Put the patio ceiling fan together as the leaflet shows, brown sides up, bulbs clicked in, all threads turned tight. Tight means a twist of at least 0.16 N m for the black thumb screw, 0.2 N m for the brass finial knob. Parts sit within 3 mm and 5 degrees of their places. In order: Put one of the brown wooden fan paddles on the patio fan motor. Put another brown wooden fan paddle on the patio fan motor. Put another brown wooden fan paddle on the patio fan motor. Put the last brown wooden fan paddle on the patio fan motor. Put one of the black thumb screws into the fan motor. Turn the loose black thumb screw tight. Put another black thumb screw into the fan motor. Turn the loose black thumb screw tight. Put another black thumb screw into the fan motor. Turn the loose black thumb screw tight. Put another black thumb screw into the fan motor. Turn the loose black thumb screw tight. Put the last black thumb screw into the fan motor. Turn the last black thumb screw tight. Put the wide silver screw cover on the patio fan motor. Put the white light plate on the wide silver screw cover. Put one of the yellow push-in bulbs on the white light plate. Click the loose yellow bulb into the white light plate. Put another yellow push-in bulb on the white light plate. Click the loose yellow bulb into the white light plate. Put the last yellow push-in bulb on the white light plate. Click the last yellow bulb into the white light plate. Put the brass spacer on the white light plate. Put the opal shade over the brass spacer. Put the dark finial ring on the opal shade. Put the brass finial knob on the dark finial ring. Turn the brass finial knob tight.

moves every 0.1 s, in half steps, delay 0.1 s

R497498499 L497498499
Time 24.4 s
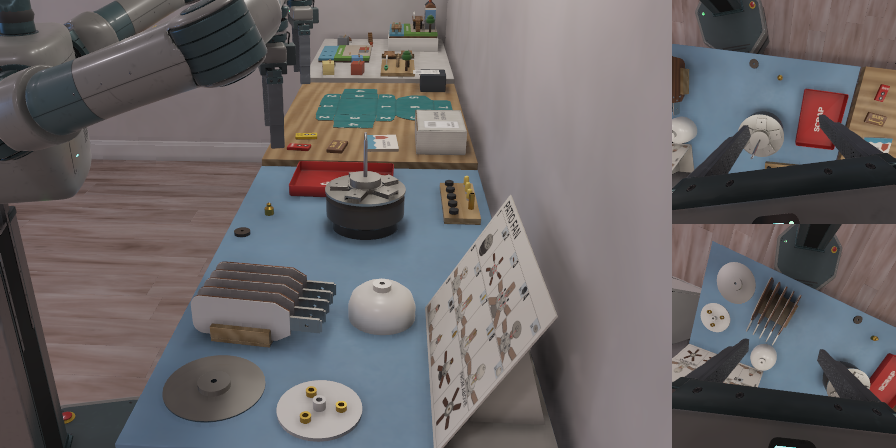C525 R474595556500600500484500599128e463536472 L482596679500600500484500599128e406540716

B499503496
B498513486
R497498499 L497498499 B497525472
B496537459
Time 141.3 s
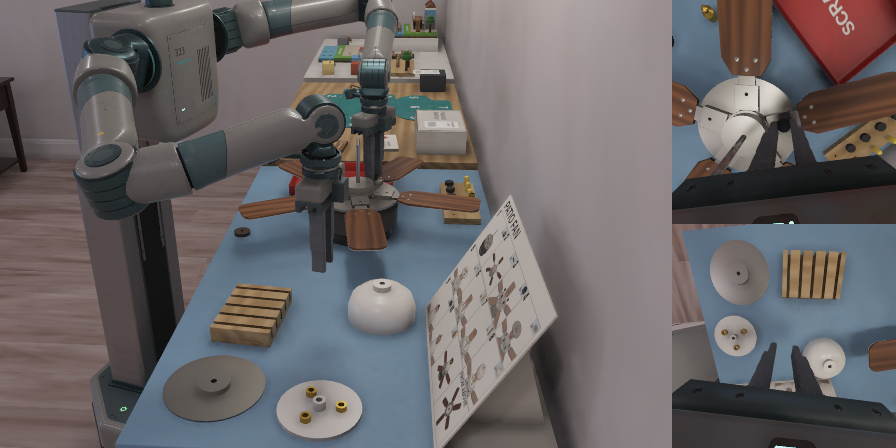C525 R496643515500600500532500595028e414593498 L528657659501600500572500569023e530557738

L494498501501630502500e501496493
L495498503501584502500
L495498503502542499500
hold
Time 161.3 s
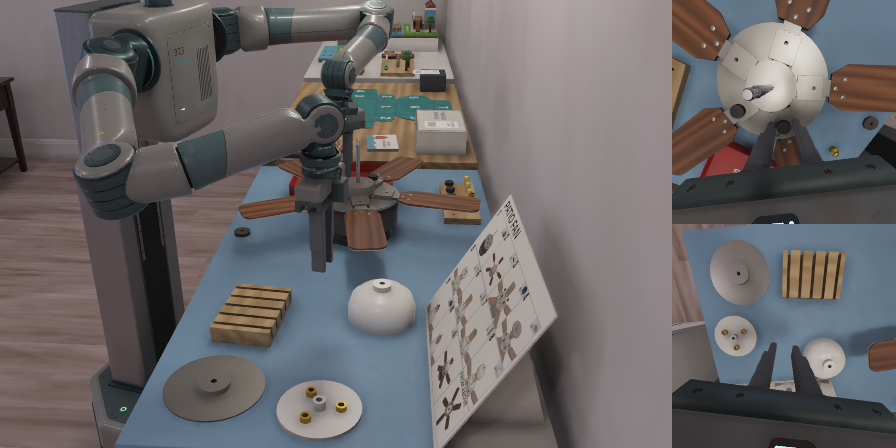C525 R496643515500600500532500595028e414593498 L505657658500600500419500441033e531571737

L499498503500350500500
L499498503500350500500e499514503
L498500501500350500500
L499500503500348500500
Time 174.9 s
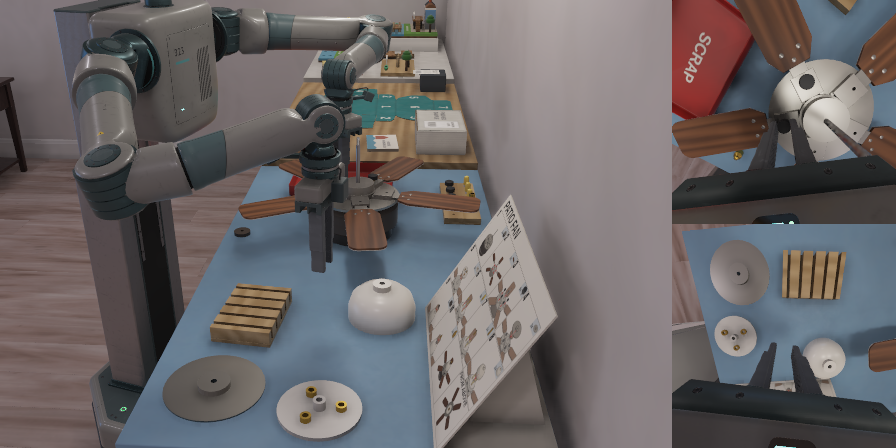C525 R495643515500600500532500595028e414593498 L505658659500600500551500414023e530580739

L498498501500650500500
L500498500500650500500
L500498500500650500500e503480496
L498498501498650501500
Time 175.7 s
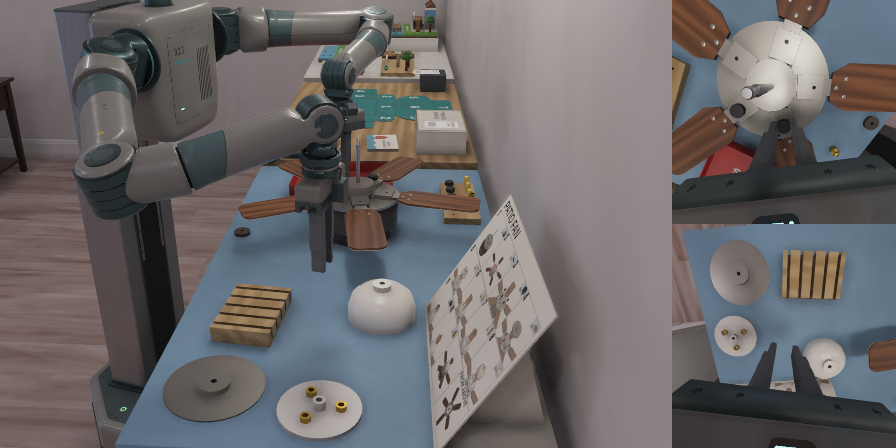C525 R496643515500600500532500595028e414593498 L505658659500600500409500459023e531575738

L498498501498650501500e502482499
L498498501500650500500
L498498501501650502500
L498498501501652502500e501484493
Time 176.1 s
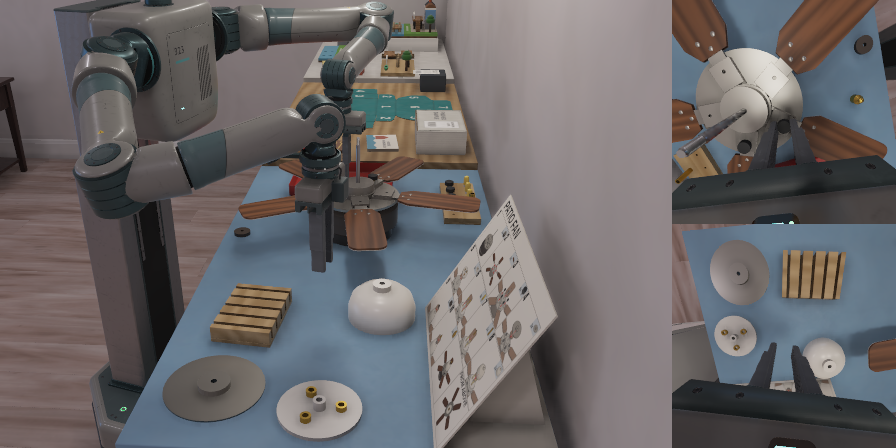C525 R496643515500600500532500595028e414593498 L505658659500600500409500542023e531571737

L498496501501652502500
L498496501500652500500e500482491
L498496501500650500500
L498496501500650500500e501478493
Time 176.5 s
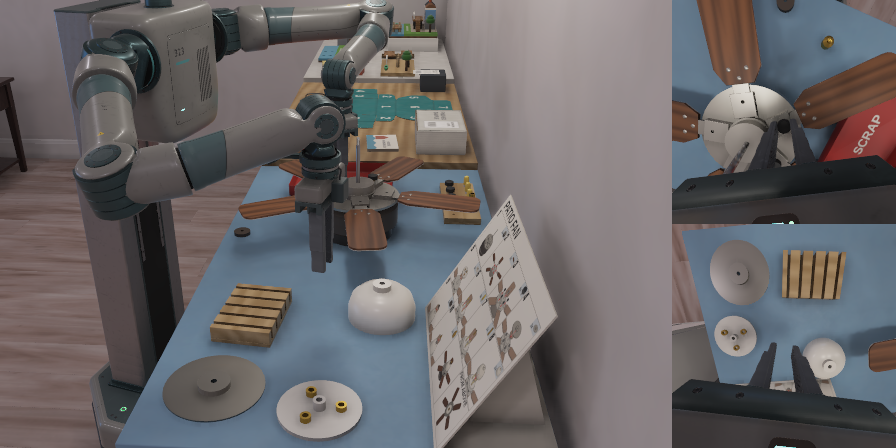C525 R496643515500600500532500595028e414594498 L505658659500600500472500596023e531569737

L498496501500650500500
L498496501500650500500
L498496501500652500500e501482493
L498496501502652499500
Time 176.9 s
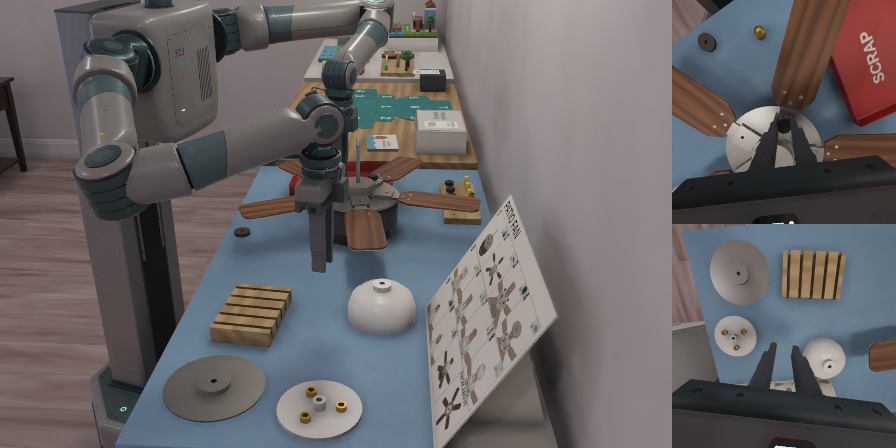C525 R496643515500600500532500595028e414594498 L505658659499600500553501585023e531566736

L499496503501652497500e501480488
L499496503499650498500
L499496503499628498500
L499496503499584498500
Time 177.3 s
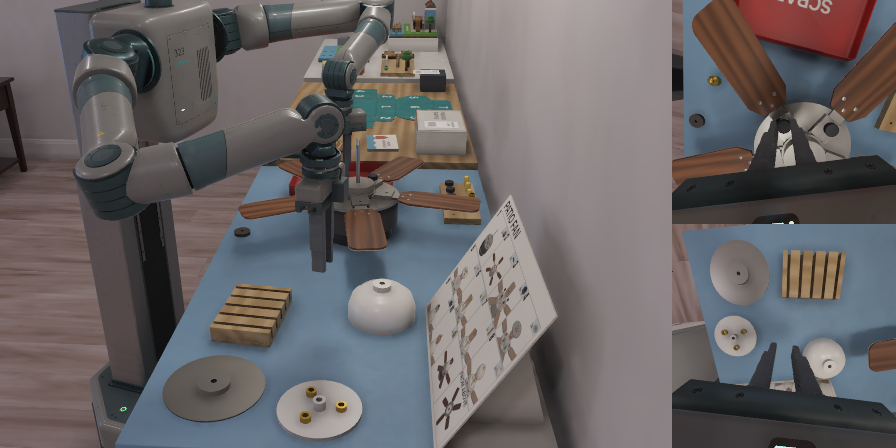C525 R496643515500600500532500595028e414593498 L505658659499600500599501515023e531564735

L499496503499542498500
hold
hold
hold
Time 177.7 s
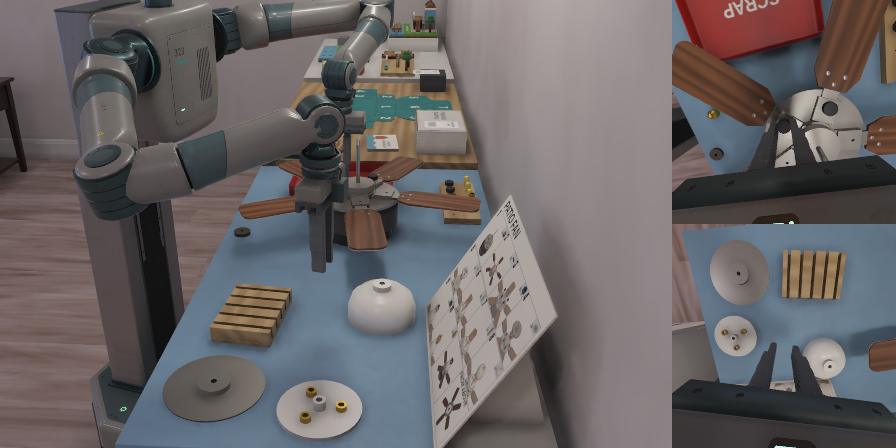C525 R496643515500600500532500595028e414593498 L505658659500600501598501479023e531563734

L498496501499454498510e500496496
L498496501499406498500
L499498503500370500500
L499500503500356500500e501514506
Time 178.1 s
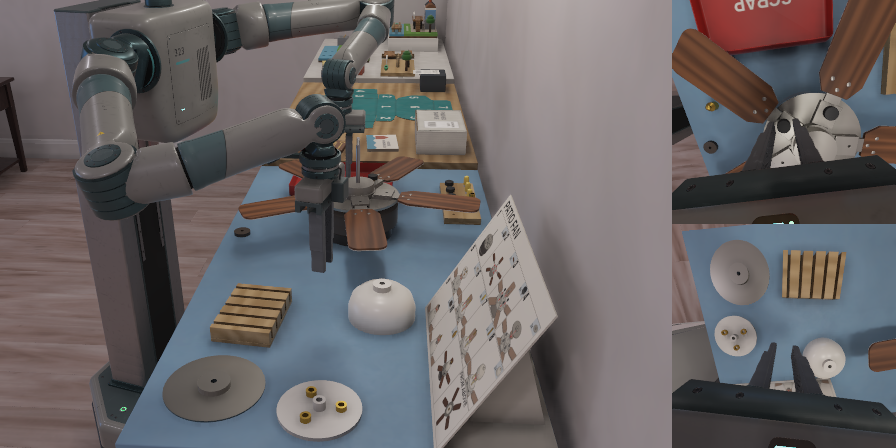C525 R496643515500600500532500595028e414593498 L505657658500600500600500499033e531562734

L499500503500352500500
L498498501500350500500
L498498501500350500500
L498498501500350500500e500518504
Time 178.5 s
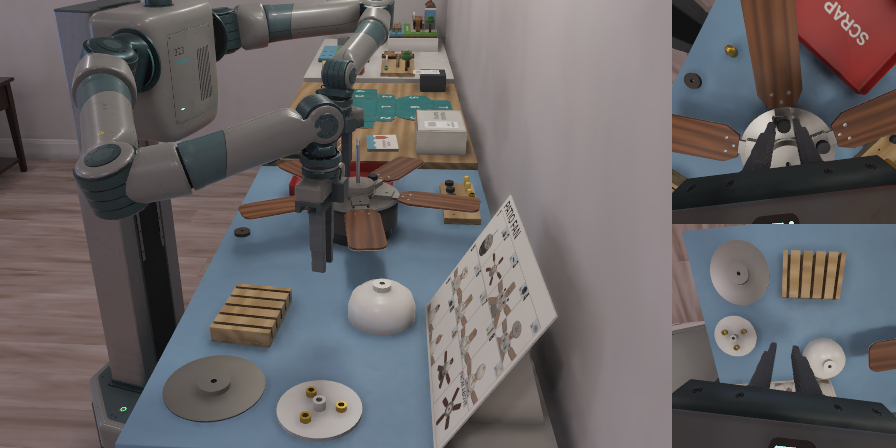C525 R496643515500600500532500595028e414593498 L505657659500600500569500572033e531565735

L499500503500350500500
L499500503500350500500e499514503
L499498503500350500500
L498498501500350500500
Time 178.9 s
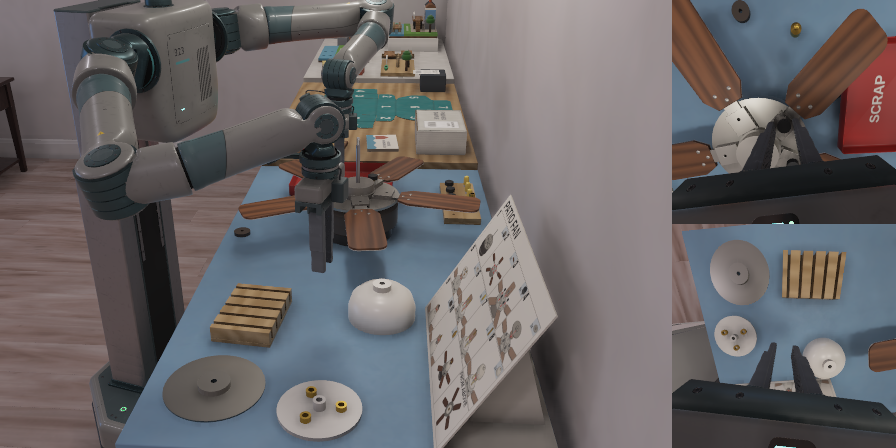C525 R496643515500600500532500595028e414593498 L506657659500600500491500600033e531568736

L498498501500352500500e500516504
L498500501500352500500
L499500503500350500500
L499500503500358500500e500514504
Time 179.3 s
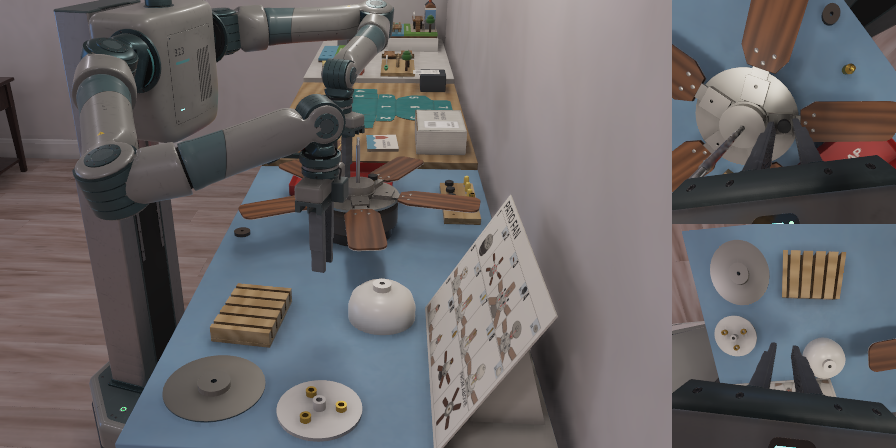C525 R496643515500600500532500595028e414593498 L506657658500600500420500560033e531571737

L499498503499396498500
L499498503499450498467
L498498501499524498500
L498498501500586500500
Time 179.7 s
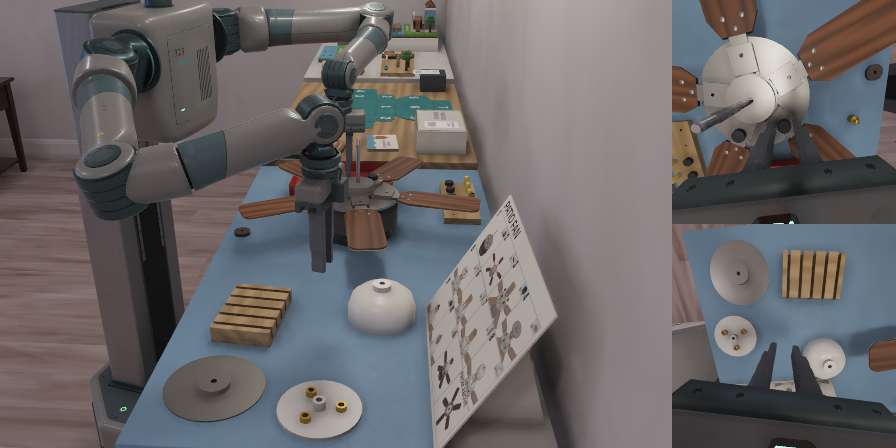C525 R496643515500600500532500595028e414594498 L505657659500600500400500501024e531572738

L498498501500626500500e501486493
L498498501500642500500
L499498503500646500500
L499498503500648500500e501484497
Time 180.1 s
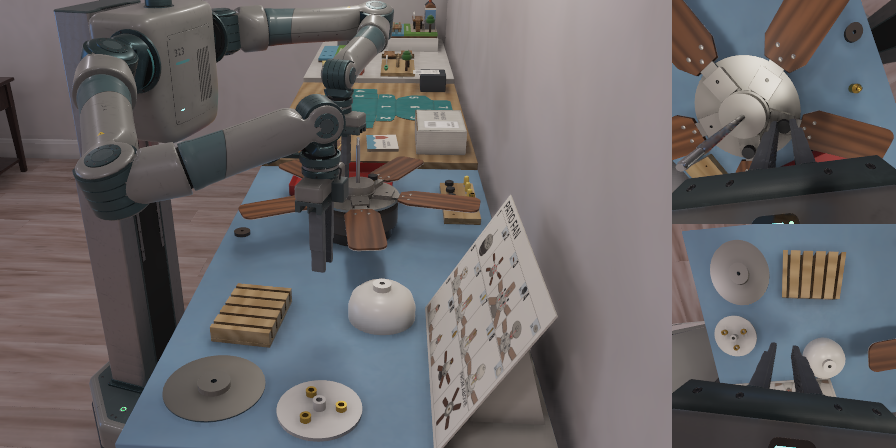C525 R496643515500600500532500595028e414593498 L505657659500600500416500555021e531571737

L499498503500650500500
L499498503500650500500e501480493
L499498503500650500500
L498498501500650500500
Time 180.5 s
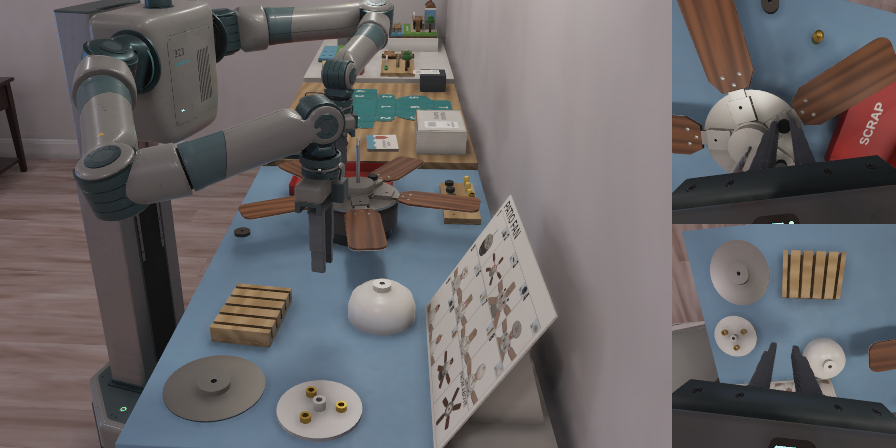C525 R496643515500600500532500595028e414594498 L505657659500600500485500599021e531568737

L498498501500650500500e501482488
L498498501500650500500
L498498501500652500500
L498498501500652500500e501482493
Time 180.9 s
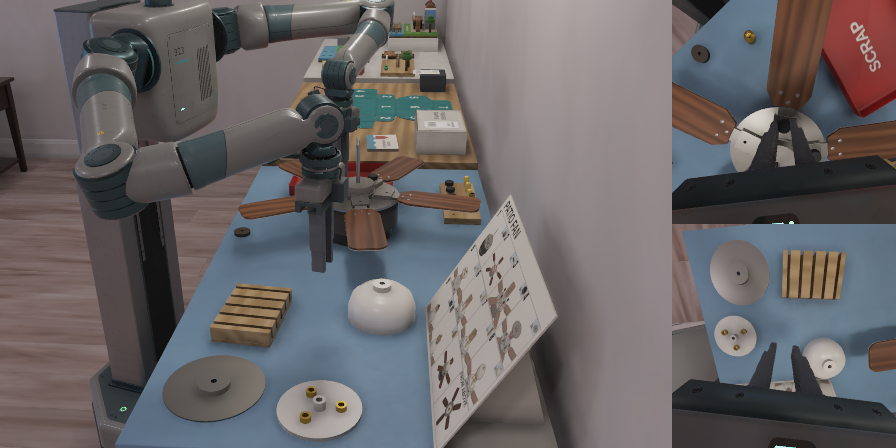C525 R496643515500600500532500595028e414593498 L505657659500600500563500578023e531565735

L499498503500654500500
L499498503500646500500
L499500503500606500500
L499500503500560500500
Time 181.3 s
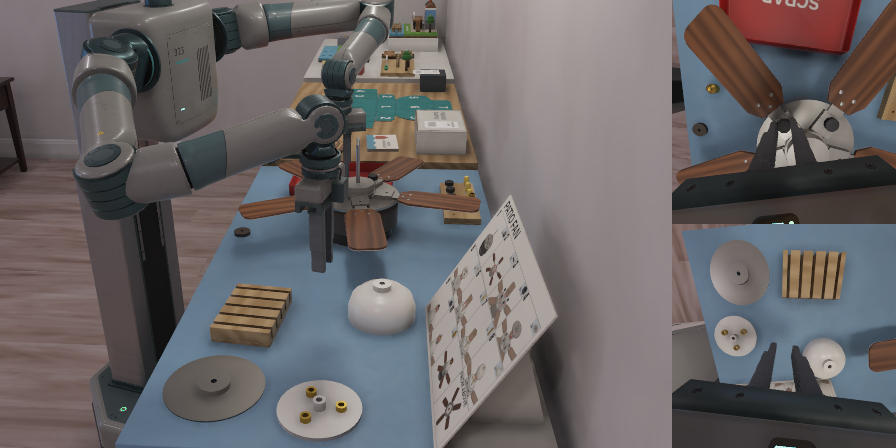C525 R495643515500600500532500595028e414593498 L505657659500600501600500505023e531563734

hold
hold
hold
hold
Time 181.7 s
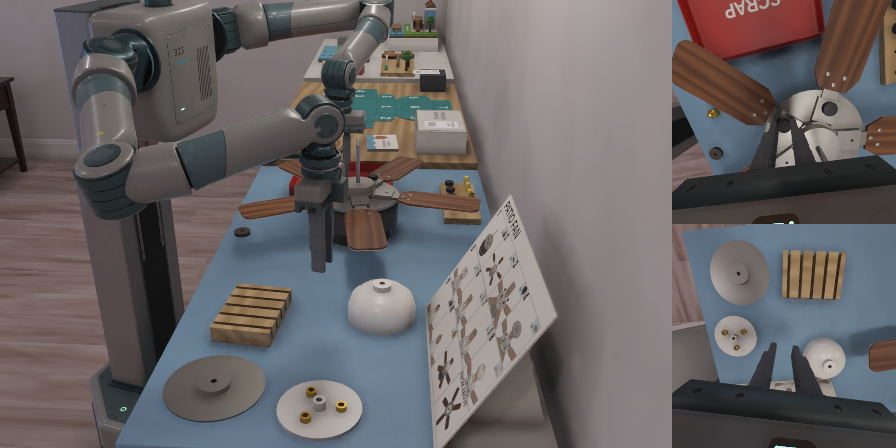C525 R495643515500600500532500595028e414593498 L505657659500600501598500480022e531562734

L498500501500504500517
hold
hold
hold
hold
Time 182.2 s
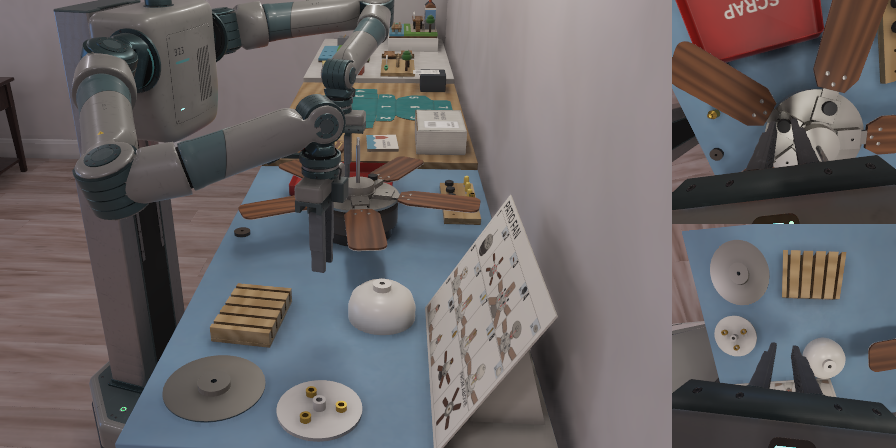C525 R496643515500600500532500595028e414593498 L505657659500600501598500479038e531562734

hold
L499498503
hold
L502482504499496498500
L507454506499492498500e494466510
L529438511500472500500e489458529
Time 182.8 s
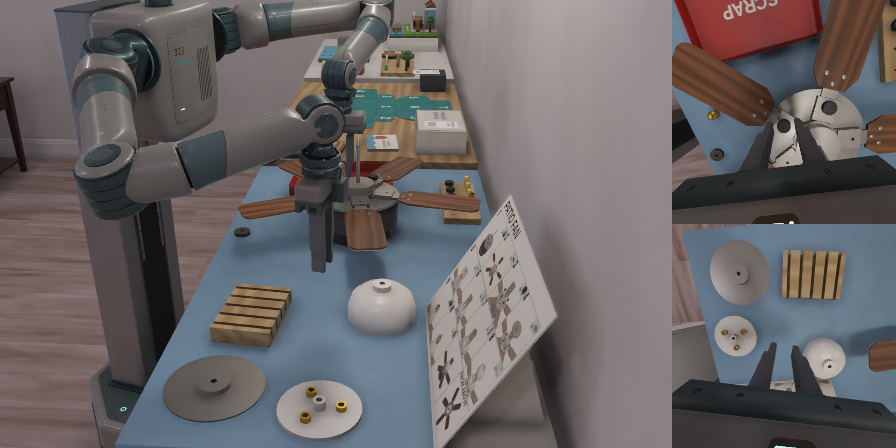C525 R496643515500600500532500595028e414593498 L506657659500600501598500479038e531562734

L560440520498446501500e483462548
L587458530498420501500e481480558
L603478536500406500500e483496559
L608494537500400500500e485504549
